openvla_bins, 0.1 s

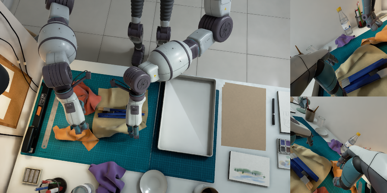R -268 96 934, -1 30 95, 17 94 -29, 40, tips 21 28 153, 29 88 154, 6 88 155. L -54 110 1007, 0 30 95, 0 -95 30, 119, tips 21 13 152, 30 -129 154, 6 -129 155. Base. Camera 1038, 1 -29 -96

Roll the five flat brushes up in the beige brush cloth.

128 128 128 128 128 128 86 128 128 128 128 128 128 128 128 128 122 122 127 127 129 133 255 128 128 128 128 128 128 128 128 128 128 128 128
